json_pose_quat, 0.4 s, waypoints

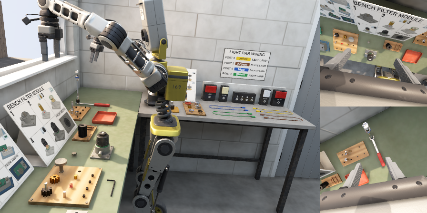R 480 -375 343, 26 -5 -97, -19 -98 0, 60. L 486 296 448, 0 0 -100, 0 -100 0, 110. Base. Camera 68 1300 605, -5 -95 -32, -100 2 9
{"right": {"position": [0.480, -0.375, 0.343], "rotation": [0.012, 0.987, -0.097, 0.131], "gripper": 0.060}, "left": {"position": [0.486, 0.296, 0.448], "rotation": [0.000, 1.000, 0.001, 0.000], "gripper": 0.110}, "base": [0.000, 0.000, 0.000]}

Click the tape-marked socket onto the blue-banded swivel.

{"done": true}
